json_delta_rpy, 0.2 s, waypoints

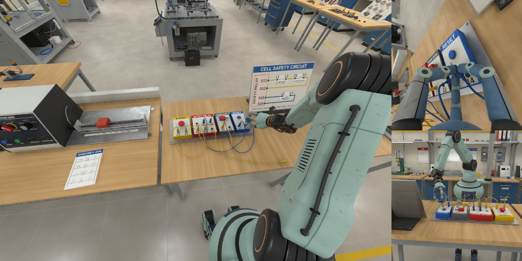R 523 -201 92, 69 28 -67, -62 -26 -74, 8, tips 0 -11 142, 12 4 143, -12 4 143. Base. Camera 45 200 716, 58 -8 -81, -14 -99 0

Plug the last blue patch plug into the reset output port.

{"arm": {"position": {"x": -0.6, "y": -0.1, "z": 3.4}, "rotation": {"roll": -1.5, "pitch": 3.8, "yaw": 0.5}, "grip": 0.00, "thumb": {"thumb_x": 0.0, "thumb_y": 0.5, "thumb_z": -0.2}, "index": {"index_x": -7.5, "index_y": -0.9, "index_z": -3.1}, "middle": {"middle_x": 6.9, "middle_y": -0.8, "middle_z": -3.3}}}
